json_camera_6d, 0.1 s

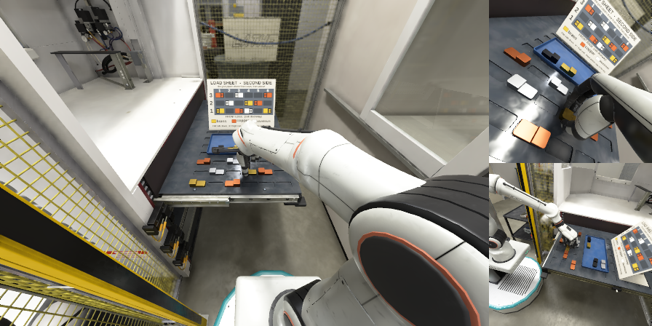R 5 29 756, 4 74 67, 0 -67 74, 27, tips 21 42 176, 33 90 178, 9 90 179, -15 61 80, -31 60 72. Base. Head 0 42. Camera 562, 0 -74 -67
{"arm": {"position": [0.005, 0.029, 0.756], "rotation": [-0.999, 0.031, 0.029, 0.001, -0.668, 0.744], "gripper": 0.027, "thumb": [0.021, 0.042, 0.176], "index": [0.033, 0.090, 0.178], "middle": [0.009, 0.090, 0.179], "ring": [-0.015, 0.061, 0.080], "little": [-0.031, 0.060, 0.072]}, "base": [0.000, 0.000, 0.000], "head": [0.002, 0.732]}

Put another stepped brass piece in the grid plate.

{"arm": {"position": [0.006, 0.029, 0.756], "rotation": [-0.999, 0.025, 0.024, 0.001, -0.668, 0.744], "gripper": 0.031, "thumb": [0.021, 0.041, 0.176], "index": [0.033, 0.092, 0.178], "middle": [0.009, 0.092, 0.179], "ring": [-0.015, 0.060, 0.080], "little": [-0.031, 0.059, 0.073]}, "base": [0.000, 0.000, 0.000], "head": [0.002, 0.731]}
